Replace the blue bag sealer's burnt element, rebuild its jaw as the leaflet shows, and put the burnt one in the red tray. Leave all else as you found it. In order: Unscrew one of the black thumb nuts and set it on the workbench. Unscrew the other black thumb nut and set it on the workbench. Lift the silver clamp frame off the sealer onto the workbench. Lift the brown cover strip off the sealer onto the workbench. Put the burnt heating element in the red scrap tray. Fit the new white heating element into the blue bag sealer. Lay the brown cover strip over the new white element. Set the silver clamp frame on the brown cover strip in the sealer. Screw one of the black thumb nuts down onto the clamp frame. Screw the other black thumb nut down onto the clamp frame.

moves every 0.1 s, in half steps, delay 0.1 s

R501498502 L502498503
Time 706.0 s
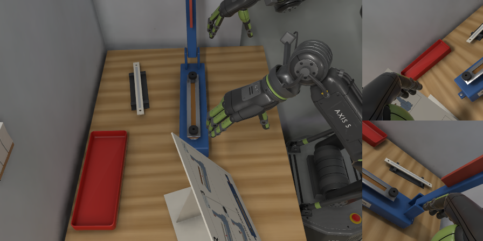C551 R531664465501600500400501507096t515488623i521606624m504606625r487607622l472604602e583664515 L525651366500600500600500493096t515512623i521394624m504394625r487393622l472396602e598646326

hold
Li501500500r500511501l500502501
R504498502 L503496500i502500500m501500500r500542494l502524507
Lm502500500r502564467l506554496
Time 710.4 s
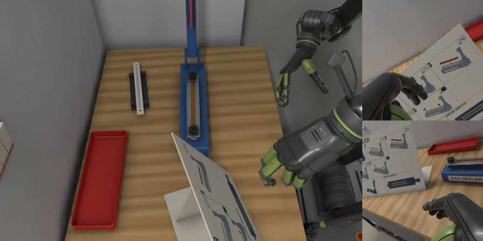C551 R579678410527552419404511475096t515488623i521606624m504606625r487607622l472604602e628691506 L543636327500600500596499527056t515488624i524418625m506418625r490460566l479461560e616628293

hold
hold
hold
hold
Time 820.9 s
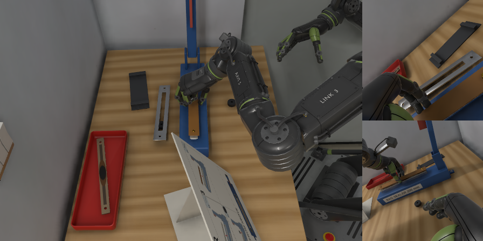C551 R583678452476547415406511532096t515488623i521606624m504606625r487607622l472604602e682695490 L499690421495600495600505496025t515476625i524435625m507436625r490457556l478458551e542641347

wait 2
L501500502
L500504503
L500506500
L500506500503500500500
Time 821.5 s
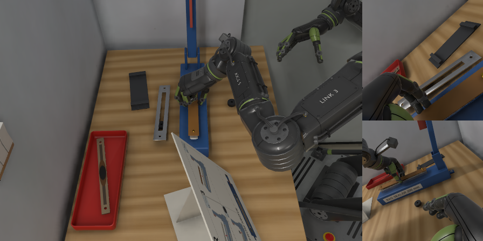C551 R583678452476547415406511532096t515488623i521606624m504606625r487607622l472604602e682695490 L499691421495600495600505496026t515476625i524435625m507436625r490457556l478458551e542641347

hold
hold
hold
L503496500t500493499i500501500m500504499
L503494500t500499500i500499500m500501500
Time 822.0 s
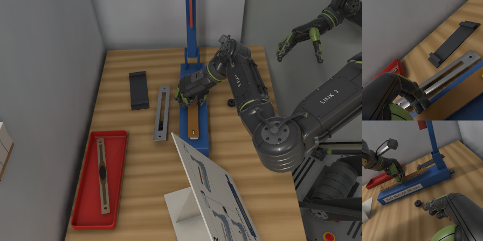C551 R583678452476547415406511532096t515488623i521606624m504606625r487607622l472604602e682695490 L499692421495600496600505496026t515477625i524436625m507437625r490457556l478458551e542641347

Lt500502500i500498500m500498500
L500490503t500504500i500496500m500496500
L491470504t500509499i500490500m500487499r500501502l500501501
L476454508497498500500t500517499i500483500m500480500r500503503l501503503
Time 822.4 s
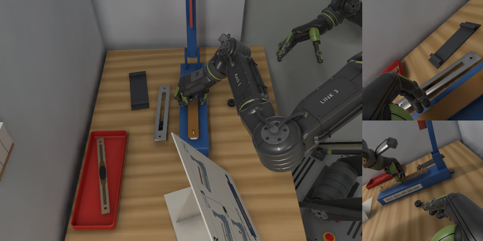C551 R583678452476547415406511532096t515488623i521606624m504606625r487607622l472604602e682695490 L498691421495600496600505496032t515480625i524432625m507433625r490457556l478458551e542641347

L448470513493498497500t500512499i500485500m499484500r500502506l500501504
L421496520492498496500t500505500r500501504l501502505
L410520523490498497500r500500503l500501506e476514559
L419534522492498499500r500500502
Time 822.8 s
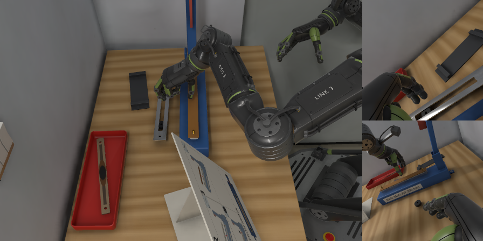C551 R583678452476547415406511533096t515488623i521606624m504606625r487607622l472604602e682695490 L485687424498600492600502498061t515492624i524416625m506416625r490459561l478460555e539642354

L446550514t500499500r500500502l500500503
L473560507498500501500r500500502
L491542501r500500502
L500514500r500500502
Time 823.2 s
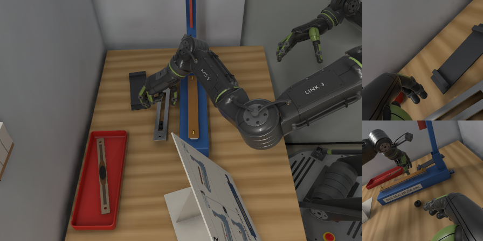C551 R583678452476547415406511532096t515488623i521606624m504606625r487607622l472604602e682695490 L474698427499599488600501498060t515491624i524416625m506415625r490459564l478461559e536646363

Lr500500502
hold
L504498502
L506502508498502501500
L506504515
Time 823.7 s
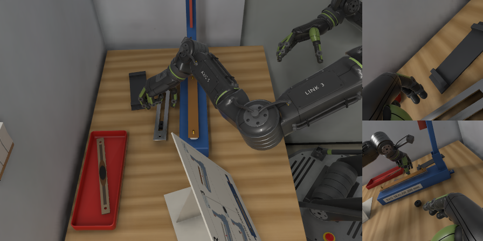C551 R583678452476547415406511532096t515488623i521606624m504606625r487607622l472604602e682695490 L474699427498599489600501498060t515491624i524416625m506415625r490459566l478461559e536647364

L505502511500502500500
hold
hold
hold
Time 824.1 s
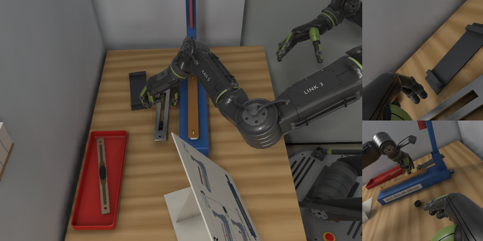C551 R583678452476547415406511532096t515488623i521606624m504606625r487607622l472604602e682695490 L475700429498599488600502497060t515491624i524416625m506415625r490459566l478461559e536648365

L502512496t500495500i500505500m500505500
L503528490
L504528492t500495500i500505500m500505500
L502518496500500500500t500496500i500505500m500505500
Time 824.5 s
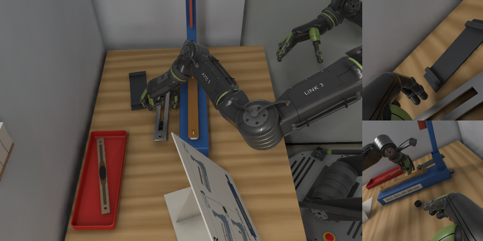C551 R583678452476547415406511532096t515488623i521606624m504606625r487607622l472604602e682695490 L475703427498599488600501497054t515488624i524419625m506419625r490459566l478461559e537649365

L503510500t500496500i500505500m500505500
L501504502t500496500i500505500m500505500
L501500502t500496500i500505500m500505500
Lt500496500i500505500m500505500
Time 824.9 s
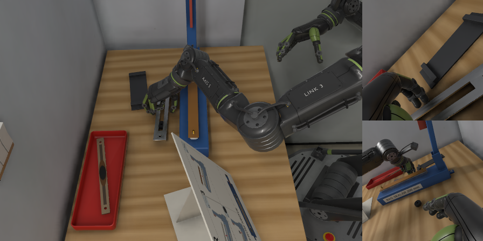C551 R583678452476547415406511532096t515488623i521606624m504606625r487607622l472604602e682695490 L475706427498599488600501497043t515483624i524425625m506425625r490459566l478461559e537650365

Lt500496500i500505500m500505500
Lt500496500i500505500m500505500
Lt499500500i500501500m500501500
Lt500494499i499502499m500502499
L504494499503500500500t501488498i499504499m500504498r500500497l501500497
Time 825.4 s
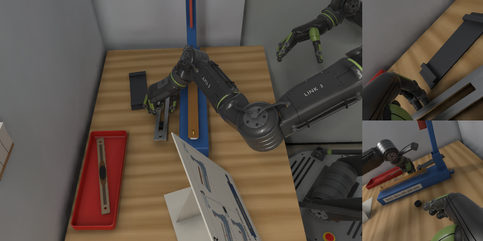C551 R583678452476547415406511532096t515488623i521606624m504606625r487607622l472604602e682695490 L475706427498599488600501497035t515480625i524430626m506430626r490459566l478461559e537650365

L503490498504500499500t501485497i499507499m500507498
L502482499i499507499m500507498
L503476500t501486497i499509498m500508497r500500497l501499497
L501468502
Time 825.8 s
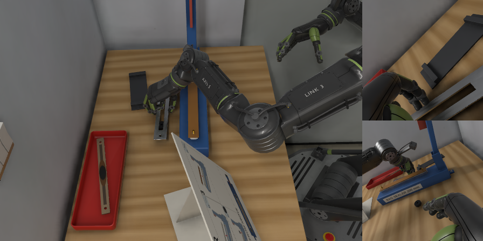C551 R583678452476547415406511532096t515488623i521606624m504606625r487607622l472604602e682695490 L475705427499600490600501497033t515478624i524430626m506430625r490460563l479461557e537650364

L501462502r500500497
L503472500t501485497m500507498r500500497l500500498
hold
hold
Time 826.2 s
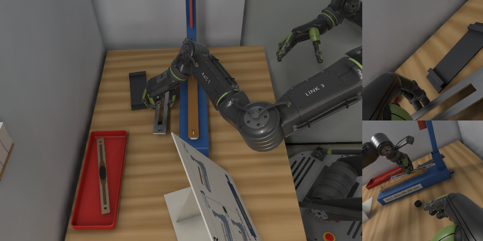C551 R583678452476547415406511532096t515488623i521606624m504606625r487607622l472604602e682695490 L475700427499600490600501497033t515479624i523431625m506431625r491460560l479460554e537648363

Lr499499498l500499498
L506490498
L525470494503500500500
L547450486507498500500i500507498r500499499l500499499
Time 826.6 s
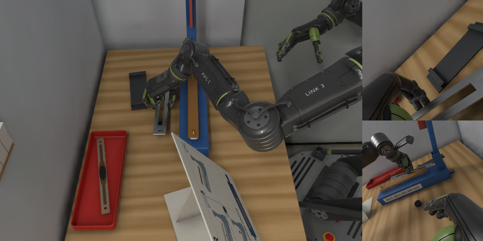C551 R583678452476547415406511532096t515488623i521606624m504606625r487607622l472604602e682695490 L475699427499600490600501497033t515479624i523431625m506430625r490459557l479459552e537648363

L568444481509498499500
L580448477509498499500
L584452476510500497500r500498499e517460441
L575460478510498497500
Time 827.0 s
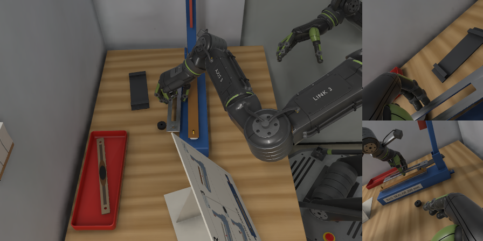C551 R583678452476547415406511532096t515488623i521606624m504606625r487607622l472604602e682695490 L488689424499600496600501498033t515479624i524431625m507430625r490458556l478458551e540643352

L554486486508498497500
L530510493503500498500
L512514499
hold
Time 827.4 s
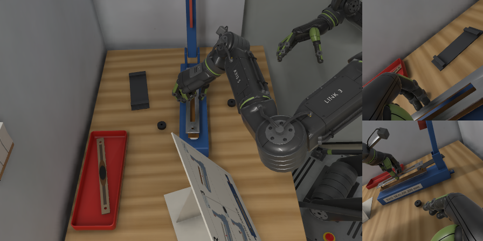C551 R583678452476547415406511532096t515488623i521606624m504606625r487607622l472604602e682695490 L499686420499600502600501499033t515479624i524431625m507430625r490457556l478458551e542638344

hold
hold
L503496500497498500500
L501498502496498501500
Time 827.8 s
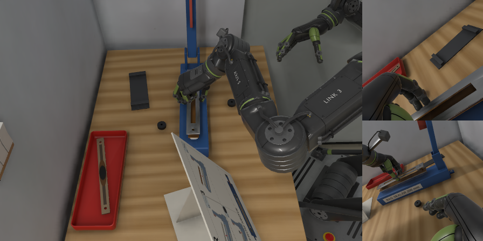C551 R583678452476547415406511532096t515488623i521606624m504606625r487607622l472604602e682695490 L499687421500600502600500499033t515479624i524431625m507430625r490457556l478458551e543638344

L501500502
L503500500
L502502499
L503504500
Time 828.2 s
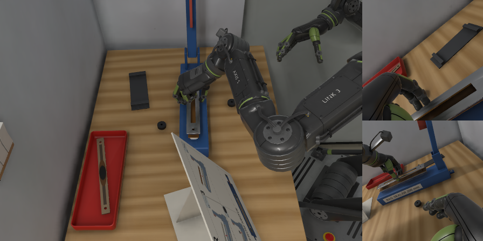C551 R583678452476547415406511532096t515488623i521606624m504606625r487607622l472604602e682695490 L499688421500600500600500500033t515479624i524431625m507430625r490457556l478458551e542639346

L503502500
hold
hold
L503500500498498501500t502485497
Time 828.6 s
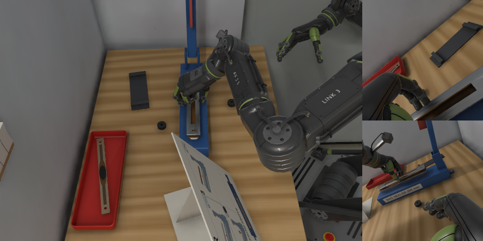C551 R583678452476547415406511532096t515488623i521606624m504606625r487607622l472604602e682695490 L499689421500600500600500500033t515479624i524431625m507430625r490457556l478458551e542639346

L503506500
L503510500
L503508500
hold
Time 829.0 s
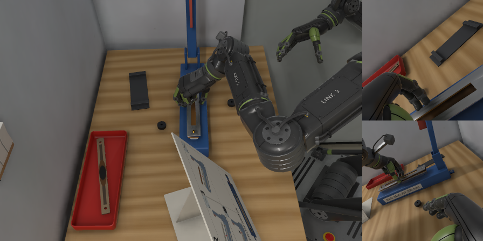C551 R583678452476547415406511532096t515488623i521606624m504606625r487607622l472604602e682695490 L499691421499600499600501500033t515479624i524431625m507430625r490457556l478458551e542640346

L503498500
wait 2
Lt501492498i499504499m500504499
Lt499500500i500501500m500501500
L503494500t500502500i500498500m500498500
L502488499t500504500i500496500m500496500
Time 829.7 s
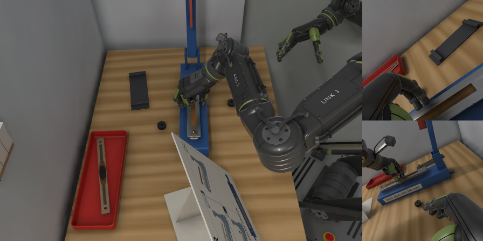C551 R583678452476547415406511532096t515488623i521606624m504606625r487607622l472604602e682695490 L499691421499600499600501500034t515480624i524430625m507430625r490457556l478458551e542640346

L499466498t500508500i500490500m500489500r500501502l500501501
L492446496500498500500r500504504l501503503
L477456492500488500500t500504500m500494500r500501505l501502505
L461484487500478500500r500503505
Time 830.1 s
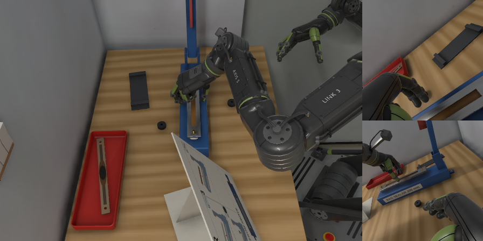C551 R583678452476547415406511532096t515488623i521606624m504606625r487607622l472604602e682695490 L498685420499600499600501501050t515487624i524422625m507421626r490458557l478459552e542639346

L444512484500470500500t500499500r500500506l500500502
L431530481500466500500l500500503
L429538480500466500500i499500500
L433540479501466502500r500500502l500500503
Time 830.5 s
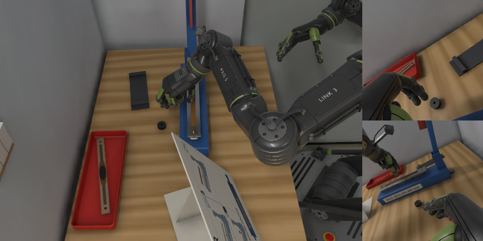C551 R583678452476547415406511533096t515488623i521606624m504606625r487607622l472604602e682695490 L486687416500600499598500521052t515487624i524420625m507420625r490460564l479461556e540641351

L449550485501474502500
L469554491500484503500
L488536494
L499512498
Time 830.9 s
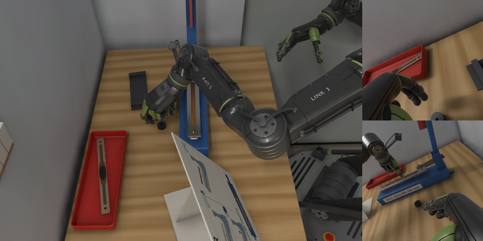C551 R583678452476547415406511532096t515488623i521606624m504606625r487607622l472604602e682695490 L475698413501600500592500540052t515487624i523420625m507420625r490460566l478461559e539647357

hold
hold
L506516501t500495500i500505500m500505500e500498500
L507532503502502499500
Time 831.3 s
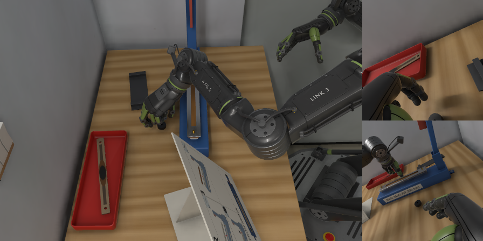C551 R583678452476547415406511532096t515488623i521606624m504606625r487607622l472604602e682695490 L474699412500600500592500540052t515487624i523420625m507420625r490460566l478461559e539647358

L506530501t500495500m500505500
L506522501t500496500i500504500m500505500
L503512500t500496500i500504500m500505500
L501506502t500496500i500504500m500505500
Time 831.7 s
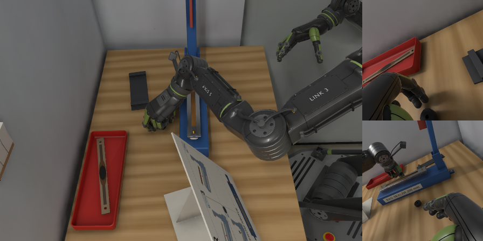C551 R583678452476547415406511532096t515488623i521606624m504606625r487607622l472604602e682695490 L475706413500600500592500539041t515482625i523425625m507425625r490460566l478461559e539649358

Lt500496500i500504500m500505500
L503498500t500495500i500504500m500505500
Lt500495500i500504500m500505500
Lt500495500i500504500m500505500
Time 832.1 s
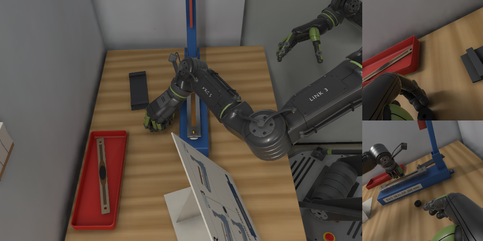C551 R583678452476547415406511532096t515488623i521606624m504606625r487607622l472604602e682695490 L475707413500600500592500539031t515477625i523431625m507432625r490460566l478461559e539649358

Lt500495500i500504500m500505500
Lt500495500i500504500m500506500
Lt500500499i500504500m500500499
Lt500500499i500504500
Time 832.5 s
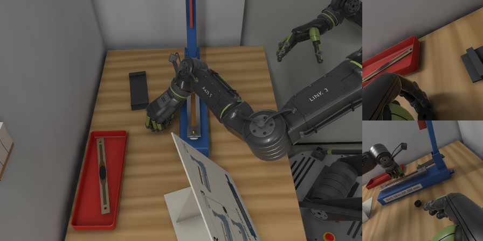C551 R583678452476547415406511532096t515488623i521606624m504606625r487607622l472604602e682695490 L475707413500600500592500539022t515473625i523435625m507436626r490460566l478461559e540649358

Lt500496499i501500500m499503499
Lt500490498i500501499m499506499r500500499
L503492500t501489498r500500497l501500497
L504464499i499503499m500506498
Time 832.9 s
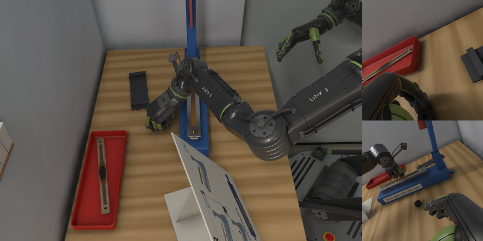C551 R583678452476547415406511532096t515488623i521606624m504606625r487607622l472604602e682695490 L475707413500600500592500539022t515473624i524436625m506436626r490460566l478461559e539649358

L508434497t500490498r500500497
L518426487500492500500i499504499m500507497r500500497l501500498
L531436475500484500500t500490498r500500497l500500498
L549452462500476500500t500489497m500508497r500500497l500500498
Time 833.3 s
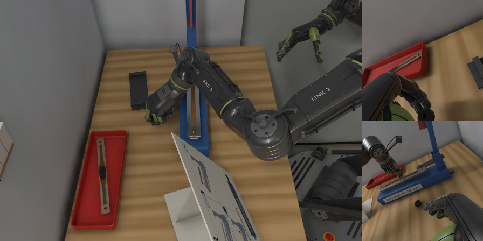C551 R583678452476547415406511532096t515488623i521606624m504606625r487607622l472604602e682695490 L476696412500600500591500541020t516472624i524436625m506436626r490460562l479461556e539645356

L564462451500470500500t500487497i499504499r500500497l500500498
L572468446499466498500l500499498
L572472446499466498500r500499497l500499498
L565478450499468498500i500505499m499509497
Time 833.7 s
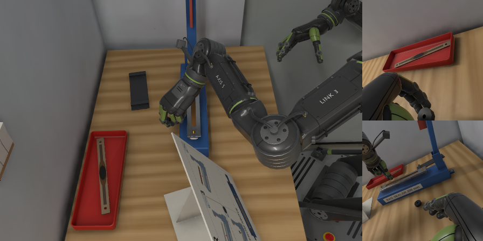C551 R583678452476547415406511532096t515488623i521606624m504606625r487607622l472604602e682695490 L489688402499600501581500559020t515472625i523437625m507437626r491460559l479460553e542641347

L555486457499472498500l500499499e512472469
L536492474499484498500r499499499l500499499e508480480
hold
hold
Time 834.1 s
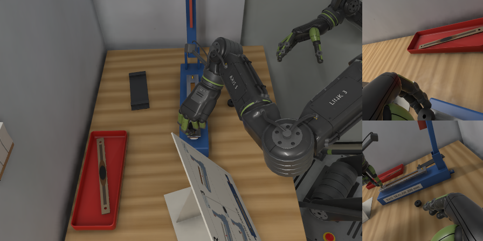C551 R583678452476547415406511532096t515488623i521606624m504606625r487607622l472604602e682695490 L500685394499600500568500573020t515472625i524437625m506437626r490459557l478459552e544636341

Li499504499r500498499
hold
hold
L500500500497500500500
